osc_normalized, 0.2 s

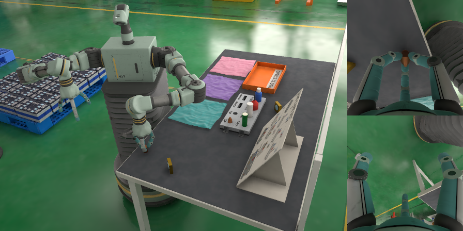R 407 -197 166, 0 0 -100, 0 100 0, 142, tips 0 -82 147, 71 41 147, -71 41 147. L 509 167 34, 0 1 -100, -31 -95 -1, 17, tips 0 17 147, 14 -8 146, -14 -8 147. Base. Camera 1561 570 990, -79 -19 -58, -17 98 -9

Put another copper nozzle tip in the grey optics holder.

[0.000, 0.000, 0.000, 0.000, 0.000, 0.000, -1.00, 0.000, 0.000, 0.000, 0.000, 0.000, 0.000, 0.000, 0.000, 0.000, 0.000, 0.004, 0.089, 0.000, 0.000, 0.000, 0.98, 0.000, 0.000, 0.000, -0.006, 0.003, 0.002, 0.006, 0.007, -0.004, 0.000, 0.000, 0.000]
